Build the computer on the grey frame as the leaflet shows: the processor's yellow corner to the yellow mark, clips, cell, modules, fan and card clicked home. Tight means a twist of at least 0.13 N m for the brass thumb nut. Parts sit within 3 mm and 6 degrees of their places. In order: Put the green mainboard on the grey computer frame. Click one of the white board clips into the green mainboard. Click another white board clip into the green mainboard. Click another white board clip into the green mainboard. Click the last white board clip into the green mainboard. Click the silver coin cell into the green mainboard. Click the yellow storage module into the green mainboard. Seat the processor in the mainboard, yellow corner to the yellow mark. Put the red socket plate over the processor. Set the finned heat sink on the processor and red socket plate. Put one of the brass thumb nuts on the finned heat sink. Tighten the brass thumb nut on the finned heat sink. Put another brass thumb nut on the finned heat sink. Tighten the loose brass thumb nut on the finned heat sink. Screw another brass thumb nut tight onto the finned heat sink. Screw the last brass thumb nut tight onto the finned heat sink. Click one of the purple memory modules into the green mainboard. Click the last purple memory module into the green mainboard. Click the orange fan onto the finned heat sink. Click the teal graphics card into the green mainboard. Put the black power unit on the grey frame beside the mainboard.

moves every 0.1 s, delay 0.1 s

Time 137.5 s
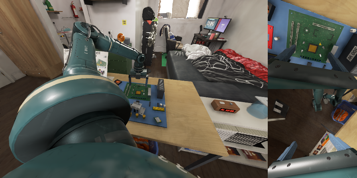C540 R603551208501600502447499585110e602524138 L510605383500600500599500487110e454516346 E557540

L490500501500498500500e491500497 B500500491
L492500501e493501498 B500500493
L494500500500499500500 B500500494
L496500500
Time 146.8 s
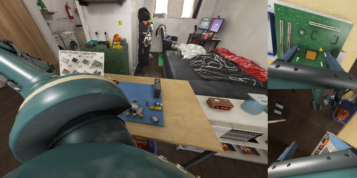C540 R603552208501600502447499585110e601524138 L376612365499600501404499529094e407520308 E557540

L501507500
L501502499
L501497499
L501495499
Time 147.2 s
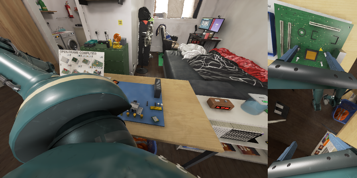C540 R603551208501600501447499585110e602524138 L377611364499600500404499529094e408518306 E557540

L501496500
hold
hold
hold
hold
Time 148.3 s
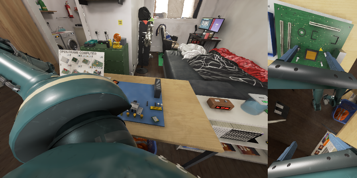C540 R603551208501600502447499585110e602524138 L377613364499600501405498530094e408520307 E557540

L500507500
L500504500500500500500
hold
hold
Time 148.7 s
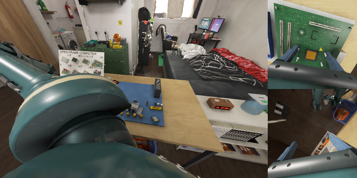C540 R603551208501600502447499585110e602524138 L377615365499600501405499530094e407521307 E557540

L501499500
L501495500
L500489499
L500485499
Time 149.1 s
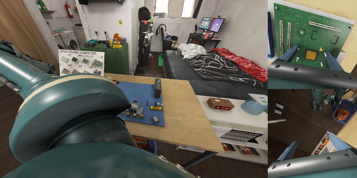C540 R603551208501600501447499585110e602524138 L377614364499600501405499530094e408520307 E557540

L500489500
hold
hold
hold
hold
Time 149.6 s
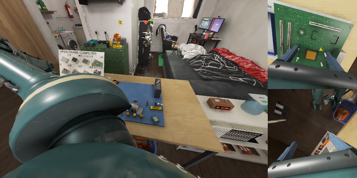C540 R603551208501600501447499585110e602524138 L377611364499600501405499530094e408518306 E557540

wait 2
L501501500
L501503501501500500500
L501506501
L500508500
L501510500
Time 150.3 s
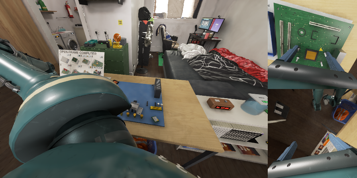C540 R603551208501600502447499585110e602524138 L377612365499600502405499530094e408519306 E557540

L501507500
L501504500
hold
hold
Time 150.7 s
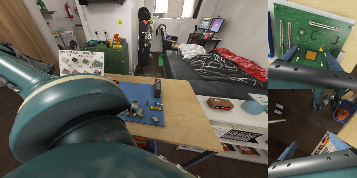C540 R603551208501600502447499585110e602524138 L377615365499600502405498530094e407521307 E557540

L501499500
L501494500
L501489500e502492500
L501485500
L501490500
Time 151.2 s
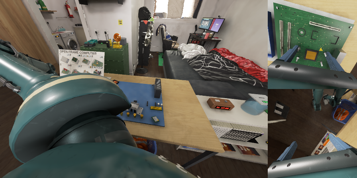C540 R603551208501600501447499585110e602524138 L377613365499600502405499530094e408519306 E557540

hold
hold
hold
hold
hold
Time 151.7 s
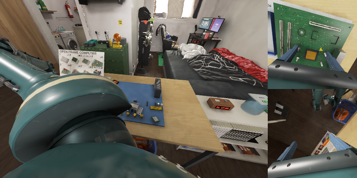C540 R603551208501600502447499585110e602524138 L377611365499600502405499530094e408518306 E557540

L500498500
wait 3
L499500498
L498503497
L499506498
L500508500
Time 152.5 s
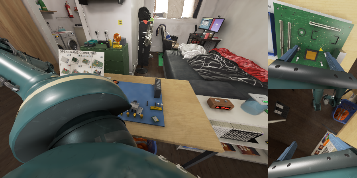C540 R603551208501600501447499585110e602524138 L377612364499600502405499530094e408518306 E557540

L500510499
L500508499
hold
hold
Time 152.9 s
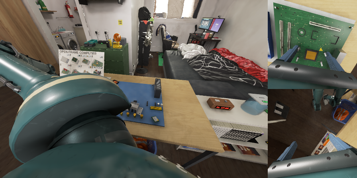C540 R603551208501600502447499585110e602524138 L377615365499600502405498530094e407521307 E557540

hold
L500500499
L500500499500500500514
L500499499
hold
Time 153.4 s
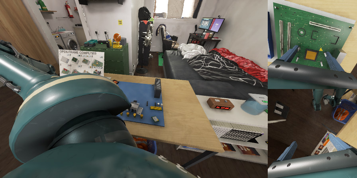C540 R603551208501600501447499585110e602524138 L377615364499600502405498530098e407520306 E557540

hold
hold
hold
L500498500
L501492500
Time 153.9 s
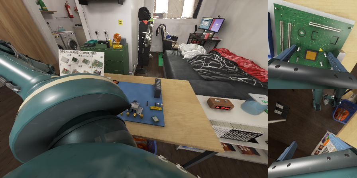C540 R603551208501600502447499585110e602524138 L377614364499600502405498530108e407520306 E557540

L502476499
L506462498499501500462
L519457496499505500500e508466488
L532459494499508500500e511462486
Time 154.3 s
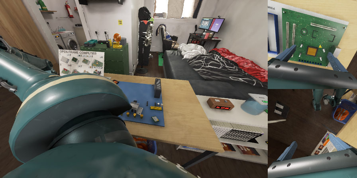C540 R603551208501600502447499585110e602524138 L379603364499600502405498531102e409510302 E557540

L535464493498509499500e511467485
L531470493498508499500e510474487
L522480495499506499500
L513489497499503500500
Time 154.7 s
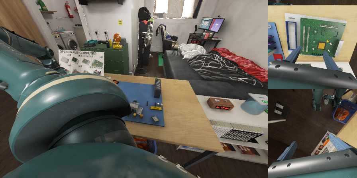C540 R603551208501600501447499585110e602524138 L392589361499600500409499542070e413499298 E557540

L506495499
L502498500500501499500
hold
L500501500500500500500
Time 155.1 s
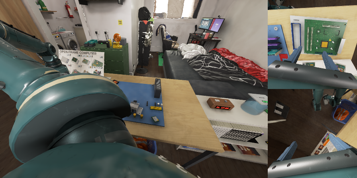C540 R603551208501600501447499585110e602524138 L395586360499600500411500545070e414497296 E557540

L500501500
hold
L500500500
L502501501500501500500
L508503505499504500500
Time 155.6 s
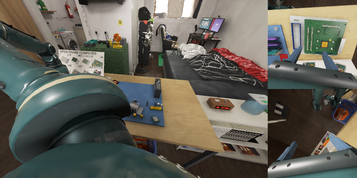C540 R603551208501600502447499585110e602524138 L395586360499600499410499545070e414497296 E557540

L515506509497507499500
L523509513496511499500e499510515
L531511517495515500500e499514519
L539513520494518500500e501517525
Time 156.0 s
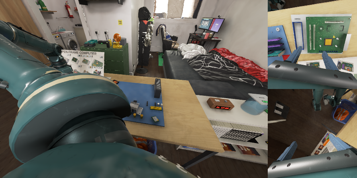C540 R603551208501600502447499585110e602524138 L403589365500600495417502556070e414501303 E557540

L547514522494520499500e503520530
L554514524494523499500e506523532
L559514524494525500500e509527535
L564512524495526500500e512530536
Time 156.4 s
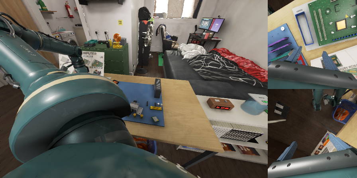C540 R603551208501600502447499585110e602524138 L424595375497599486439509579070e417511317 E557540

L568509523497527500500e515530535
L572507521499527500500e519532535
L573504518500525499500e523533534
L574501516501524498500e527534532
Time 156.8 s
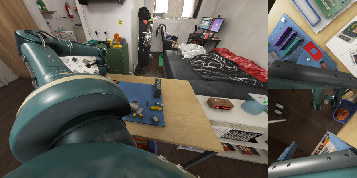C540 R603551208501600502447499585110e602524138 L454599384491598484474513596070e425525332 E557540

L574498513502523498500
L572495509503521498500
L569492506504518497500
L564489503504516496500
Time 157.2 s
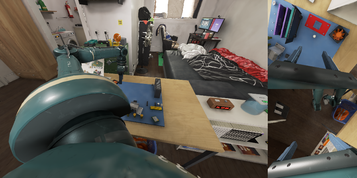C540 R603551208501600501447499585110e602524138 L482598389489599489504511599070e435536341 E557540

L559488500504514496500
L553487498503512496500e533523511
L546487496503509496500e530521508
L538489495502507496500e528519506
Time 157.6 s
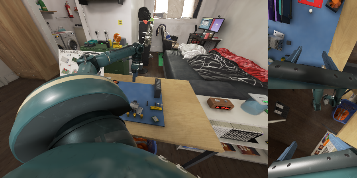C540 R603551208501600502447499585110e602524138 L508593389494600497525505597070e450547348 E557540

L531489495502506496500e524515504
L525492495501505497500e521511503
L519494496501503498500e516507502
L512496498501502499500e510505501
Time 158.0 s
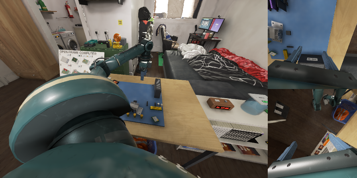C540 R603551208501600502447499585110e602524138 L524588387499600500535501594070e463554350 E557540

L505497499500501499500e505504500
Le501501500
hold
hold
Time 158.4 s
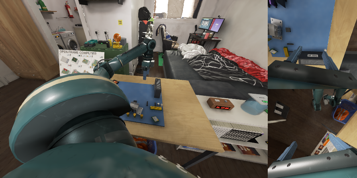C540 R603551208501600502447499585110e602524138 L526587386500600500536500593070e464555350 E557540

hold
L506503506500500500460
L514507513500500500460e517497503
L525512523500500500460
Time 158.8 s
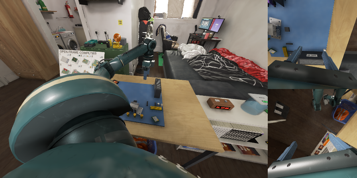C540 R603551208501600502447499585110e602524138 L529588389500600500536500593060e468555351 E557540

L533516533501500500466
L535521533
L532524530
L522530521502500500500
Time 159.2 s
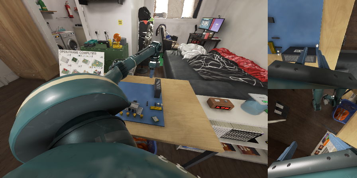C540 R603551208501600502447499585110e602524138 L542597402500600499536501593026e490554350 E557540

L510536510
L502533503
L500522501
L500511500
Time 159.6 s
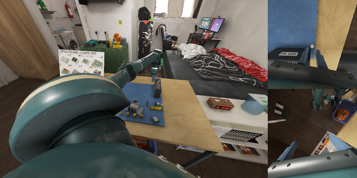C540 R603551208501600502447499585110e602524138 L545610405499600501536499593026e495557348 E557540

L500504500
hold
hold
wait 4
L500503500
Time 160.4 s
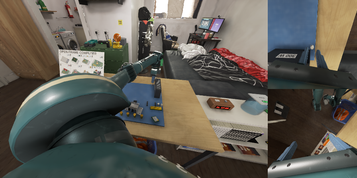C540 R603551208501600502447499585110e602524138 L545611405500600501536499593026e495558348 E557540

L500513500
L501523499499500501500
L500522499
L501516500500500500500
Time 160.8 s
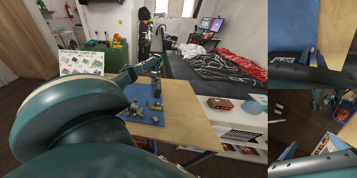C540 R603551208501600502447499585110e602524138 L545617404499600500536500593026e496559348 E557540

L500508500
hold
L500500500
L500500500500500500474
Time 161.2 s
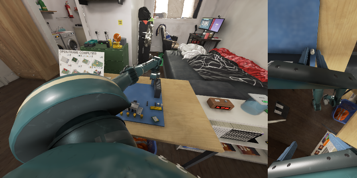C540 R603551208501600502447499585110e602524138 L545620404499600501536500593026e497561347 E557540

hold
L500500500
hold
hold
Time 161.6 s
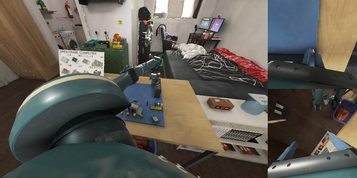C540 R603551208501600502447499585110e602524138 L545620404499600501536500593013e497561347 E557540

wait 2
L500498500
L500492500
L500482500
L500468500
L499455499
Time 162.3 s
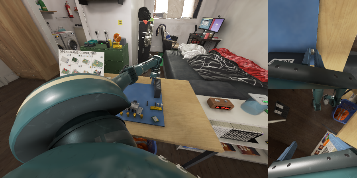C540 R603551208501600502447499585110e602524138 L545615404499600501536500593013e495558348 E557540

L498449496500499500500
L495451491500496500500e486485507
L488469479499491500500e471497506
L481488468499486500500
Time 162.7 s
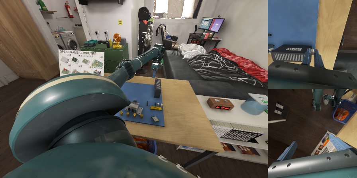C540 R603551208501600502447499585110e602524138 L544596403499600501534499594013e492553350 E557540

L477498460499483500500
L476498457499481500500
L475498455499480500500e452495498
L476498455499480500500e455488497
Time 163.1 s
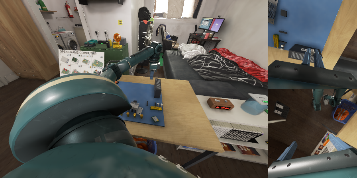C540 R603551208501600502447499585110e602524138 L534592385500600502507498600013e467556350 E557540

L477499457499481500500
L480500463498484500500
L486499473498488500500
L491500483499492500500
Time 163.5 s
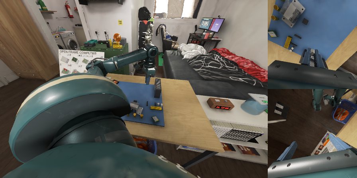C540 R603551208501600502447499585110e602524138 L525591368500600502481498598013e453551348 E557540

L495501491
hold
hold
hold
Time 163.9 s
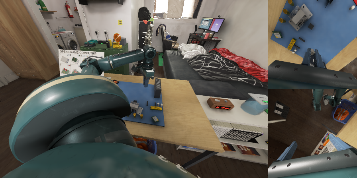C540 R603551208501600502447499585110e602524138 L523591364500600501477499597013e451550348 E557540

hold
hold
L500500500500499500500 B500500506
B499502519
L500500500500500500500 B497503535
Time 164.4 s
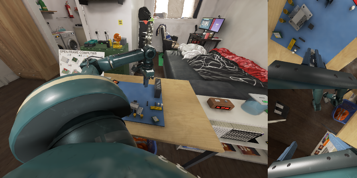C540 R603551208501600502447499585110e602524138 L523591364500600501476499597013e451550348 E557540

B496504550
B495505561
B494506568
B494506567
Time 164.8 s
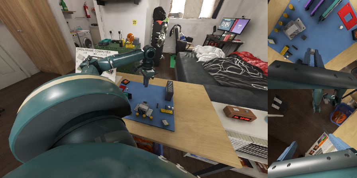C540 R603551208501600502447499585110e604524141 L523591364500600501476499597013e447550347 E557540

B495505563
B496504556
B497503543
B498502529
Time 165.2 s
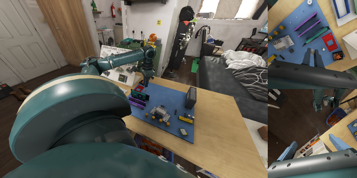C540 R603551208501600501447499585110e603523139 L523591364500600501476499597013e449550347 E557540

B499501512
hold
hold
L499500500 B500500501
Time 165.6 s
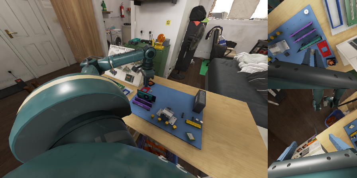C540 R603551208501600501447499585110e602524138 L523591364500600501476499597013e451550348 E557540

L495501501500501500500
L480503504500504500500
L465504508500507500500
L454505510499509499500
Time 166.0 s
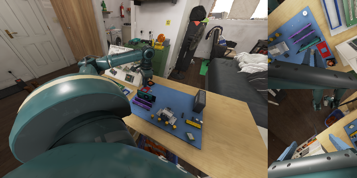C540 R603551208501600502447499585110e602524138 L517592366500600501480499598013e442543345 E557540

L448506511499510499500
L446507512500510500500
L446507512500510500500
L445507512500510500500
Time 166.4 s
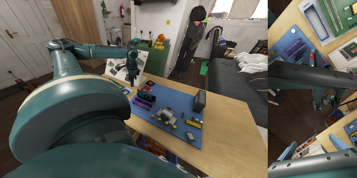C540 R603551208501600502447499585110e602524138 L497594370500600500493500600013e431525337 E557540

L444507512500510500500
L446507512500510500500
L445507512500511501500
L446507512500511501500
